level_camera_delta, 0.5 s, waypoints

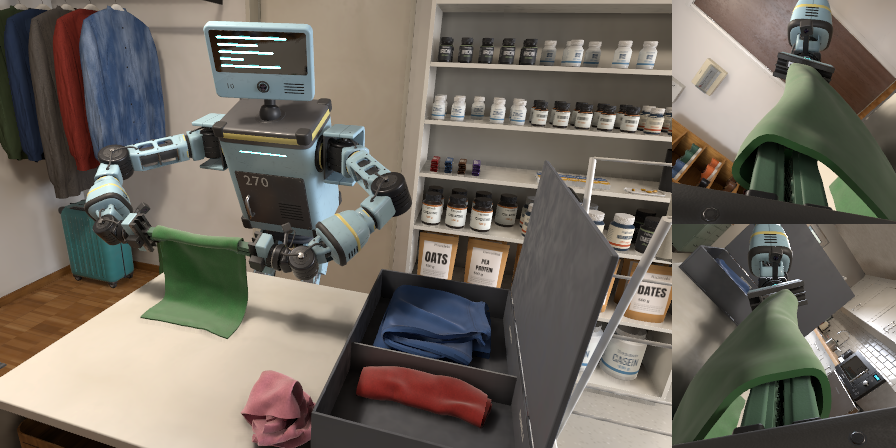R -446 469 1135, 95 -8 -31, -21 -89 -40, 3. L -263 462 1065, -95 -8 29, 7 88 47, 3. Base. Camera 1467, 1 35 94, 100 -4 0

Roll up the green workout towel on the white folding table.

R515533548523499499498 L516536548519502488498
